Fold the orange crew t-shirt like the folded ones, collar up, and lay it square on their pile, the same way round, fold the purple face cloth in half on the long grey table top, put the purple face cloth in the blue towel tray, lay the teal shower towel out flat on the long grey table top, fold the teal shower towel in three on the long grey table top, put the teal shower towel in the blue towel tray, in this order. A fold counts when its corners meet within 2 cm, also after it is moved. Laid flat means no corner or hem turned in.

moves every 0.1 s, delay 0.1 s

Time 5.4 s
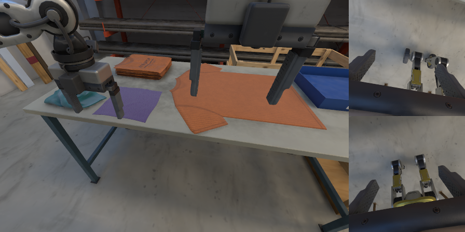C541 R525537305500600500598500481110e591495278 L453566328500600500598500481110e391521292 E511541

hold
E500510
E500535
E501566
E501588
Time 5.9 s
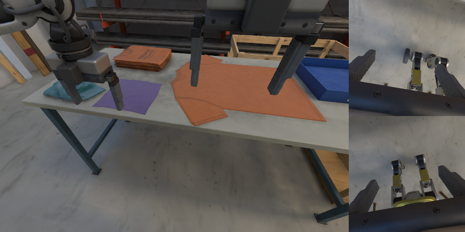C548 R525535306500600500598500481110e591493279 L453564330500600500598500481110e392519293 E511548

E501592
E501574
hold
hold
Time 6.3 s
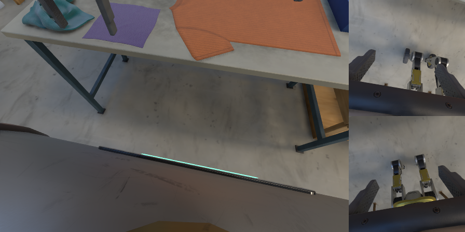C567 R526530310500600500598500480110e591488282 L454559334500600500598500480110e392514298 E512567

hold
hold
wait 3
E495498
E475488
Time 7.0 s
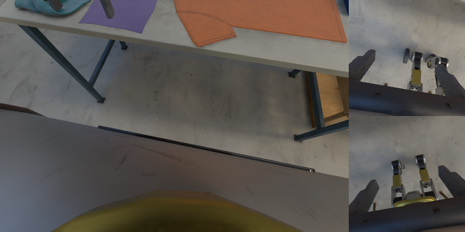C568 R526530310500600500598500480110e591488282 L454559334500600500598500480110e392514298 E511569

E445471
E411453
E383439
E368431
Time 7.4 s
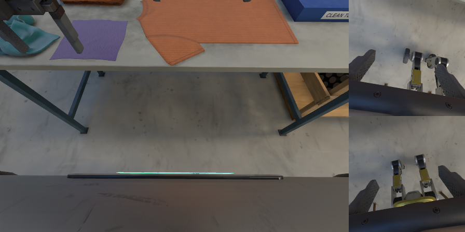C559 R501532312500600500599500513110e572490307 L425561311500600500599500513110e378516257 E493559

E368431
E382438
E410452
E446471
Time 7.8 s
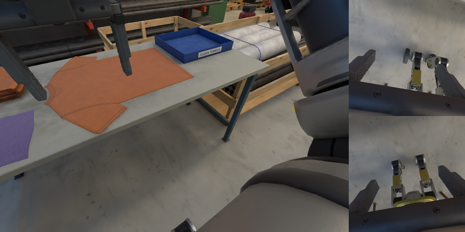C543 R463536298500600500579500562110e526494330 L398565258500600500578500562110e385521188 E462543

hold
hold
hold
hold
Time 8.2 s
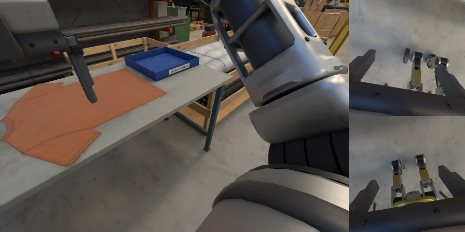C540 R457537294500600500573500569110e518495331 L396566248500600500573500569110e390521177 E457540

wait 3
B500500496
B500500488
B500500479
B500500472
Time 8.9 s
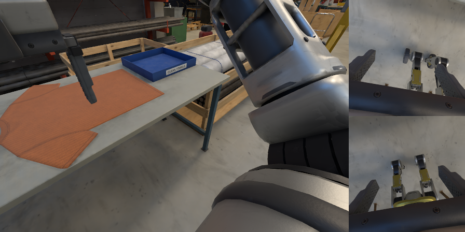C540 R457537294500600500573500569110e518495331 L396566248500600500573500569110e390521177 E457540

L500500501 B500500464
B500500457
R501500501 B500500450
B500500443
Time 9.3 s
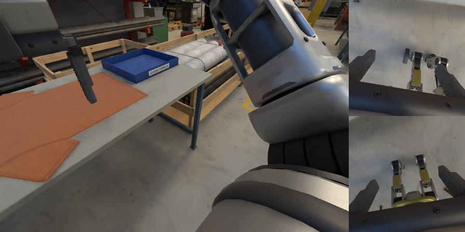C540 R458537294500600500573500569110e518495331 L396566249500600500573500569110e390521178 E457540

B500500437
L501500501 B500500433
B500500429
B500500425
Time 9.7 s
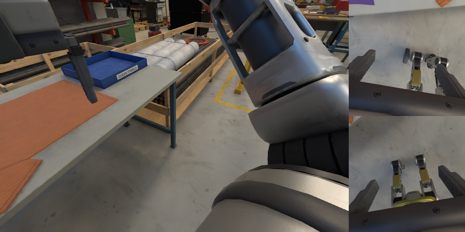C540 R458537294500600500573500569110e518495331 L396566249500600500573500569110e390521178 E457540

B500500422
B500500421
B500500420
B500500420
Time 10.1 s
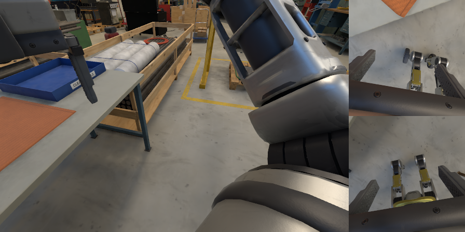C540 R458537294500600500573500569110e518495331 L396566249500600500573500569110e390521178 E457540

B500500420
B500500422
B500500425
B500500428
